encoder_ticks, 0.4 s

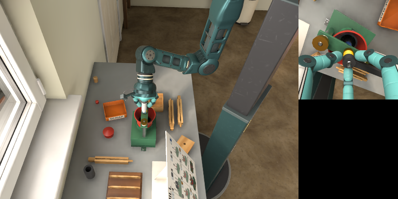R joints -52 -3 119 38 -101 117, 206 264 212, 2 -2 -100, 60 -80 2, 28, tips 0 -21 151, 20 11 152, -20 11 152. Torso joints 831. Base. Camera -189 758 1042, 38 -50 -78, -78 -63 3
1456,2013,3398,2479,899,3383,28,0,-21,151,20,11,152,-20,11,152,831,0,0,2048

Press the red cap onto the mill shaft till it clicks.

1463,2025,3430,2484,868,3411,30,0,-24,152,21,12,152,-20,12,152,831,0,0,2048
